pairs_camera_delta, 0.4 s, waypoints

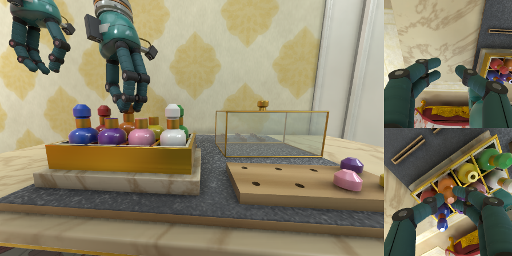R -125 -45 244, 8 99 9, 82 -1 -58, 10, tips 0 -13 144, 12 15 146, -12 13 146. L -339 -145 297, 1 99 14, 100 1 -9, 22, tips 0 20 145, 12 -19 146, -12 -19 147. Base. Head 5 8. Camera 918, 0 -99 -14

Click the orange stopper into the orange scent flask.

R: position x=+1 y=+6 z=+1 grip=+5 thumb thumb_x=+0 thumb_y=-3 thumb_z=+1 index index_x=+0 index_y=+4 index_z=+1 middle middle_x=+0 middle_y=+3 middle_z=+1 | L: position x=+0 y=+0 z=+0 grip=+1 thumb thumb_x=+0 thumb_y=-1 thumb_z=+0 index index_x=+0 index_y=-1 index_z=+0 middle middle_x=+0 middle_y=+0 middle_z=+0 | base forward=+0 left=+0 turn_left=+0.0 | head pan=-0.1 tilt=+0.0
